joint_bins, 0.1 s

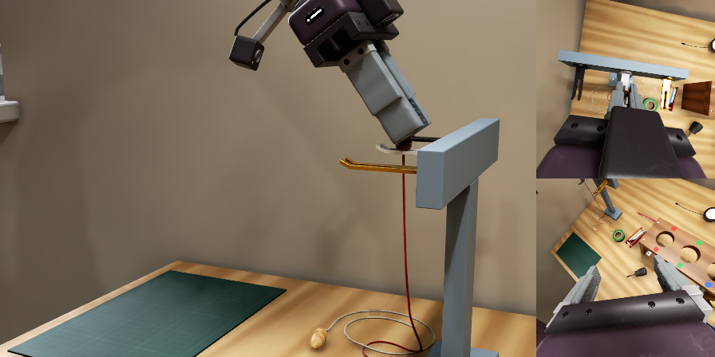R joints 32 -13 44 147 115 42 12, 293 -175 1072, 58 35 -73, 41 -91 -11, 94. L joints -7 14 61 66 65 13 -81, 571 82 1024, 51 -26 -82, -46 -89 -1, 12. Torso joints 810. Base. Camera 474 -495 1085, -3 98 -19, 100 3 -1

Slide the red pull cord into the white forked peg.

128 128 128 128 128 128 128 255 128 128 128 128 128 128 128 1 128 128 128 128
